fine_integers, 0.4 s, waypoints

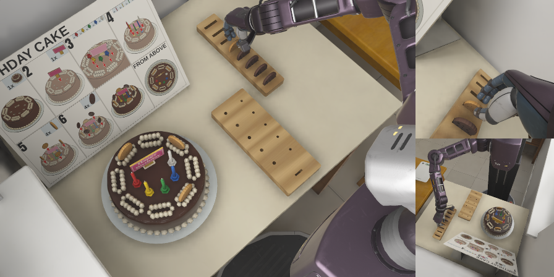R 568 -315 55, 2 -1 -100, 100 -9 2, 14, tips 13 26 105, 20 52 106, 6 53 106, -8 33 56, -18 33 50. Base. Camera 140 213 991, 28 -28 -92, -72 -70 -1
56787,-31482,5511,23086,21067,117,1375,1276,2631,10450,2016,5248,10558,572,5284,10552,-826,3348,5555,-1765,3300,4959,0,0,0

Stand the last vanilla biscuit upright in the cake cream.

56830,-31480,4223,23125,21121,266,1320,1284,2512,10448,2022,5198,10568,568,5301,10548,-847,3347,5411,-1748,3333,4940,-7,19,1
